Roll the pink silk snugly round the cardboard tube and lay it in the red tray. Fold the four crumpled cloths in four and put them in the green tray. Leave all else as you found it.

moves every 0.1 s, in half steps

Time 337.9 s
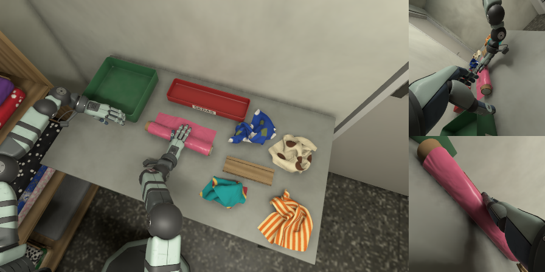C566 R471741351518588545534452581024t546588561i523621581m503629586r486622582e475663264 L410711360534594494407534515070t512502604i518419606m503419605r489419602e353667299

R513506522t499498503
R512506524t498499504
R512506524t501498504
R512508524
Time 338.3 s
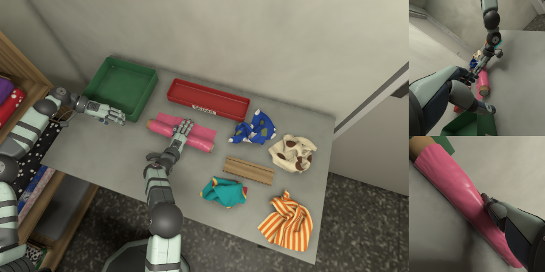C566 R474740357518588545534452581025t546588563i523621581m503629586r486622582e475666264 L410711360534594494407534515070t512502604i518419606m503419605r489419602e353667299

R513508522t502498502
R513508522t502498502
R513506522t502499501
R512506524
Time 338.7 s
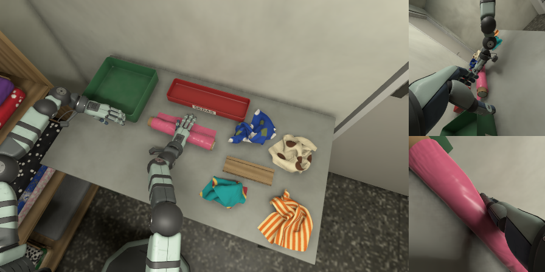C566 R477740363517588544534452581026t547586564i523621581m503629586r486622582e474670265 L410711360534594494407534515070t512502604i518419606m503419605r489419602e353667299

R512506524
R511506521
R511504521
R511504523t500500499
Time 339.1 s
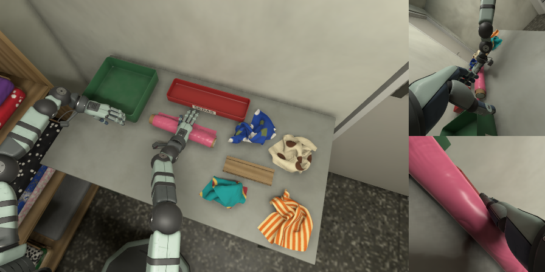C566 R479740368518588544534453581026t547586564i523621581m503629586r486622582e473676266 L410711360534594494407534515070t512502604i518419606m503419605r489419602e352667299

R511504523t500501499
R509502521
R508504518t500501499
R507504514
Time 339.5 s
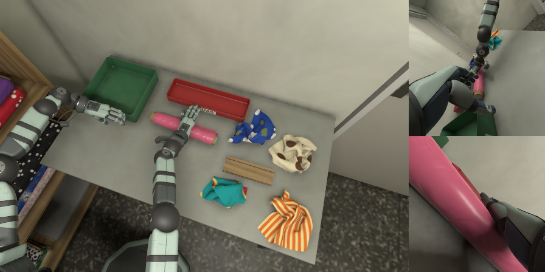C566 R482740374518588543534453581025t547587563i523621581m503629586r486622582e470686266 L410711360534594494407534515070t512502604i518419606m503419605r489419602e352667299

R504504507500500502500
R502502500500500500500t501500499
hold
R500500494t501500500
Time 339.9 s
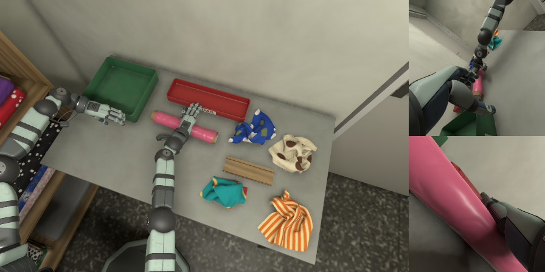C566 R482741377517589543534454582025t547587562i523621581m503629586r486622582e467696266 L410711360534594494407534515070t512502604i518419606m503419605r489419602e352668298

hold
Rt499500500
hold
R511506488t497501501
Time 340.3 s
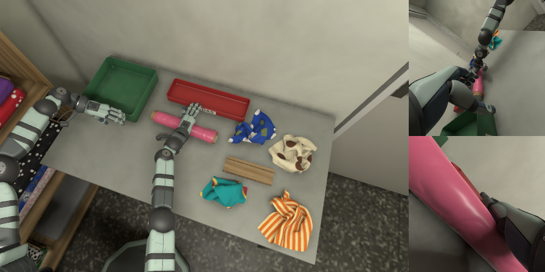C566 R482741377517589543534453582025t548587562i523621581m503629586r486622582e466696265 L410711360534594494407534515070t512502604i518419606m503419605r489419602e353668298

R514504485500502500500t495501501
R500488484t498500501e540454504
R489476477t501499500e553446503
R486468467t503499499
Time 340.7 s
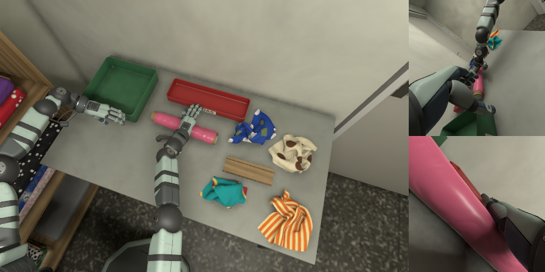C566 R482739374518589543535454581025t545588563i523621581m503629586r486622582e475686266 L410712360534594494407534515070t512502604i518419606m503419605r489419602e353668298

R483472461
R485488455t501500500
R485494453
R487498455
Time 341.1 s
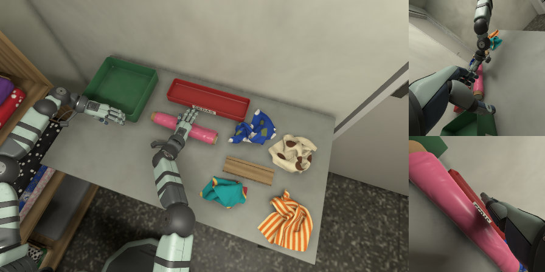C566 R478735365518588543535453581025t547587562i523621581m503629586r486622582e483674265 L410711360534594494407534515070t512502604i518419606m503419605r489419602e352668298

R490498466
R493498478
hold
hold
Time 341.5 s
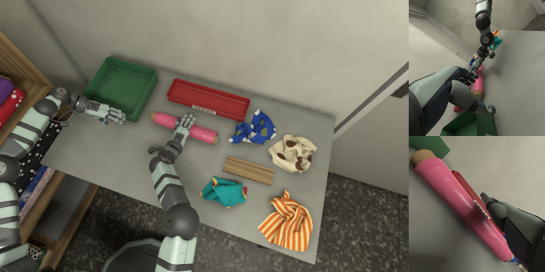C566 R477735361518588543535453581025t547587563i523621581m503629586r486622582e485671264 L410711360534594494407534515070t512502604i518419606m503419605r489419602e353669298

hold
R501498496
hold
R501498496
R500498494 B502500500
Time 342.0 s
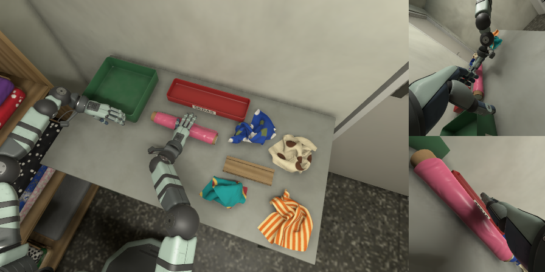C566 R477735360518588543535453581025t547587563i523621581m503629586r486622582e485670264 L410711360534594494407534515070t512502604i518419606m503419605r489419602e353669298

R499498489 B504500500
R499500489 B505500500
R497500487 B506500500
R496498483 B507500500
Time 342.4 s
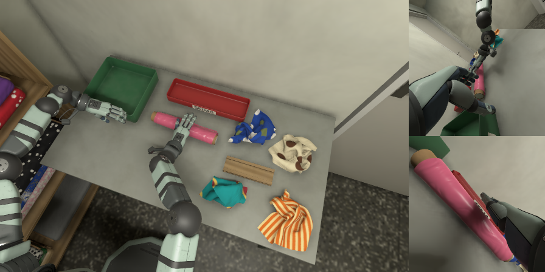C566 R477735360518588543535453581025t547587563i523621581m503629586r486622582e486669265 L411711363534594494407534515070t512502604i518419606m503419605r489419602e353669300

R495498480 B508500500
R495498480 B509500500
R495498478 B510500500
R494500476e511498497 B511500500
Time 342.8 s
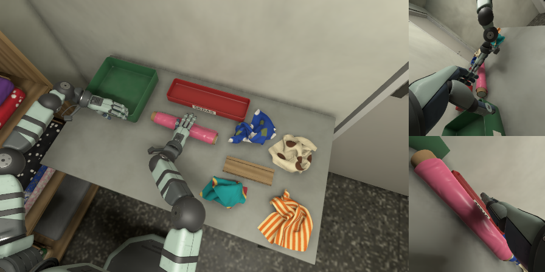C566 R476735360518588543535453581025t547587563i523621581m503629586r486622582e489668268 L412711366534594494407534515070t512502604i518419606m503419605r489419602e355669304

R492500473 B513500500
R492500473 B514500500
R490498473 B514500500
R491498469 B514500500
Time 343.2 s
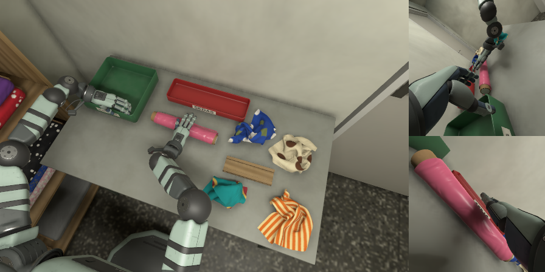C566 R476735360518588543535453581025t547587563i523621581m503629586r486622582e493666273 L414711372534594494407534515070t512502604i518419606m503419605r489419602e357668310

R490498466 B515500500
R490498466 B516500500
R491500469 B516500500
R490500468 B516500500
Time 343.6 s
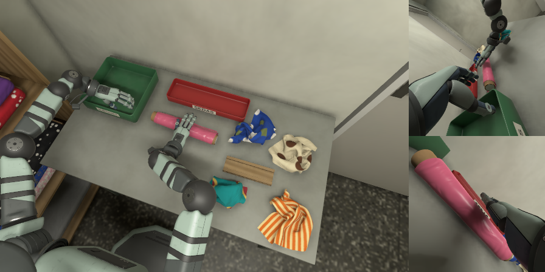C566 R476736360518588543535453581025t547587563i523621581m503629586r486622582e496665279 L417711379534594494407534515070t512502604i518419606m503419605r489419602e359668316

R488498466 B516500501
R491498465 B516500501
R491498465 B517500500
R490498466 B517500500
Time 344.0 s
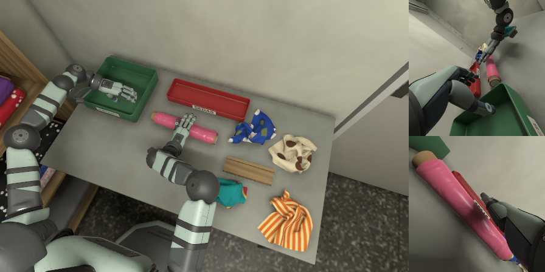C566 R476735360518588544534453581025t547587563i523621581m503629586r486622582e499664286 L419711386534594494407534515070t512502604i518419606m503419605r489419602e361668323

R490500468 B516500500
R490500468e500506502 B515500500
R490498468e500506502 B515500500
R491498469e495504503 B515500500
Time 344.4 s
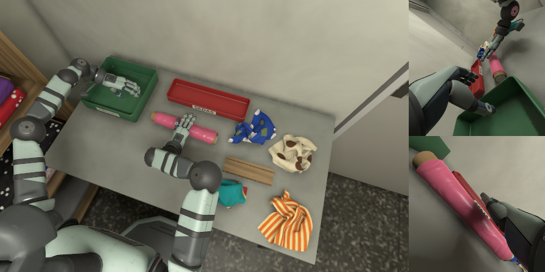C566 R476735360518588543534453581025t547587563i523621581m503629586r486622582e501664292 L421711392534594494407534515070t512502604i518419606m503419605r489419602e363668330

R491498471 B514500500
R490498473 B513500500
R492498473 B512500500
R492498475 B512500500
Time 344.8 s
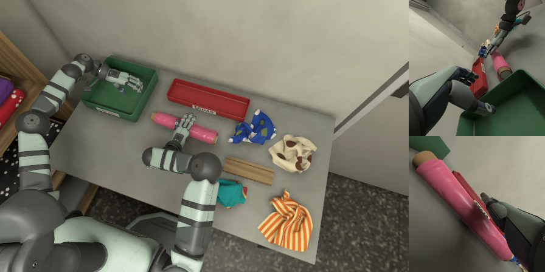C566 R476735360518588543534453581025t547587563i523621581m503629586r486622582e501664298 L423711397534594494407534515070t512502604i518419606m503419605r489419602e366668335

R493498478 B511500500
R495500480e485492500 B509500500
R494500482e482484499 B508500500
R494498482e482486499 B507500500
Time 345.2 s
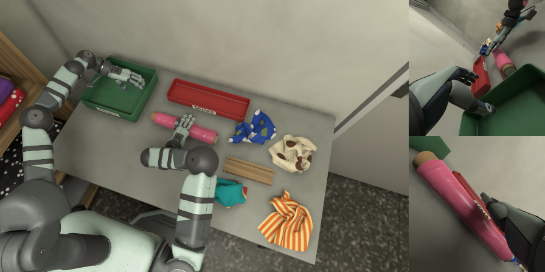C566 R476735360517588543534453581025t547587563i523621581m503629586r486622582e498662303 L424711402534594494407534515070t512502604i518419606m503419605r489419602e367668339

R498498485e486486498 B506500500
R499498489e488492499 B504500500
R500498492e492496500 B503500500
Re498498500
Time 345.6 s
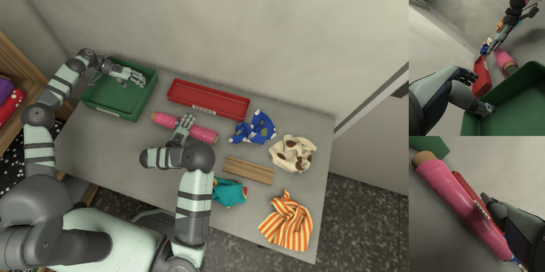C566 R476735360518588543535453581025t547587563i523621581m503629586r486622582e496659304 L425711403534594494407534515070t512502604i518419606m503419605r489419602e368668341

hold
hold
hold
R501504496
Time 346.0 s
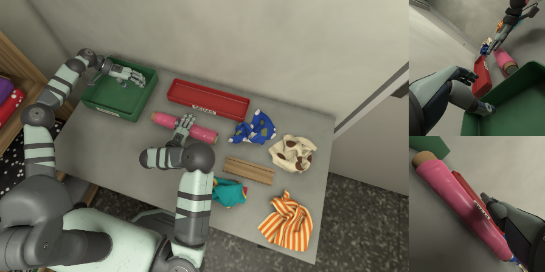C566 R476735360518588543534453581025t547587563i523621581m503629586r486622582e496659304 L425711403534594494407534515070t512502604i518419606m503419605r489419602e368668341

R501508496e489498501
R501512496e483498502
R499514496e483502502
R499512496e487500501
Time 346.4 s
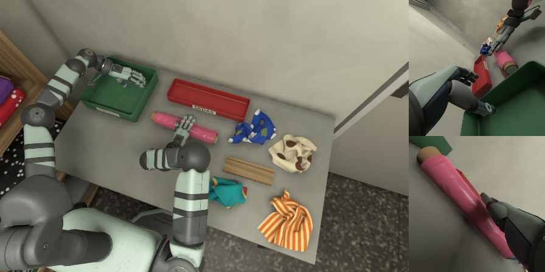C566 R476739360518588543534453582025t547587563i523621581m503629586r486622582e493659305 L425711403534594494407534515070t512502604i518419606m503419605r489419602e368668341

R501506496e485500500 L501498496
Re492498500
R500500498
hold
hold
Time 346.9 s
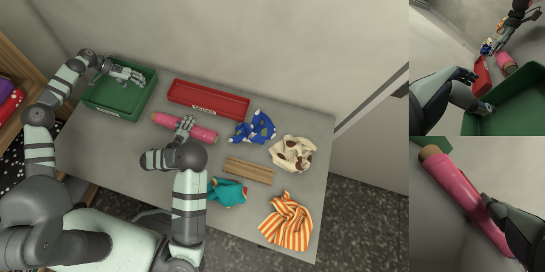C566 R476739360518588543534453581025t547587563i523621581m503629586r486622582e491658305 L425711403534594494407534515070t512502604i518419606m503419605r489419602e368668341

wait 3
R501500496
R501502496
R501504496
R500504498
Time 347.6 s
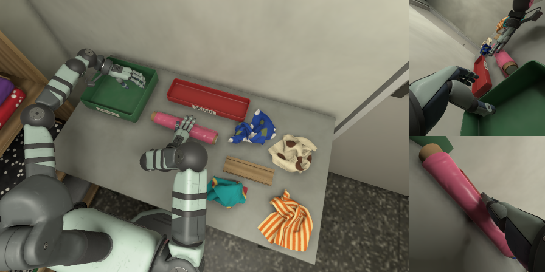C566 R476740360518588543534453581025t547587563i523621581m503629586r486622582e491659305 L425711403534594494407534515070t512502604i518419606m503419605r489419602e368668341

R500502498
R501502496
R501502496
R500502498
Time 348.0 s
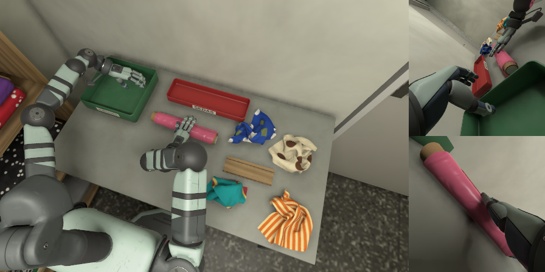C566 R476741360518588543534453581025t547587562i523621581m503629586r486622582e490659305 L425711403534594494407534515070t512502604i518419606m503419605r489419602e368668341

hold
hold
hold
R504502501
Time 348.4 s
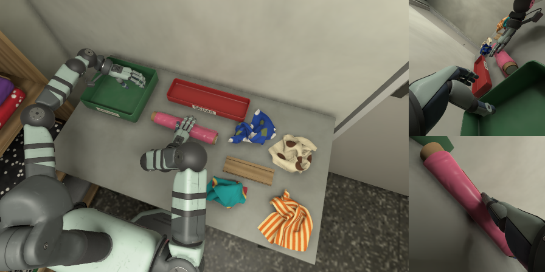C566 R476741360518588543534453581025t546588562i523621581m503629586r486622582e490660305 L425711403534594494407534515070t512502604i518419606m503419605r489419602e368668341

R506502508
R509502515
R510502519t501499501
R511502521
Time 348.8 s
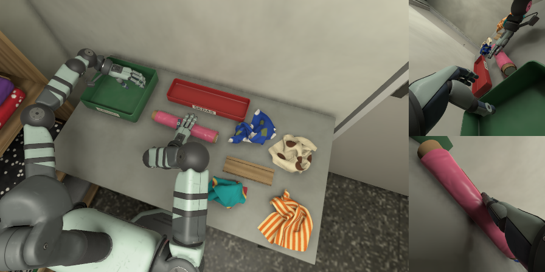C566 R477741363518588544535453581024t546588561i523621581m503629586r486622582e492660305 L425711403534594494407534515070t512502604i518419606m503419605r489419602e368668341

R512502519t501499502
R512502519
R513502522
R513502522t501498502
